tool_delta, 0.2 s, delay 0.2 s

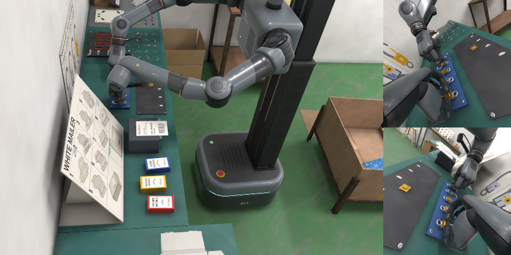R -211 1020 1354, 0 100 1, -6 1 -100, 0, tips 17 35 107, 25 56 109, 6 45 64, -13 42 56. L -189 1019 1178, 0 100 -1, 31 -1 -95, 2, tips 16 -33 108, 25 -58 109, 6 -45 64, -13 -42 57. Camera 1040, 7 69 72, 99 -11 0

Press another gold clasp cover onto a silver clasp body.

R500500514t501505498i500495497m500500500r500500500 L500500500500500500503t500502500i500498500m500500500r500500500
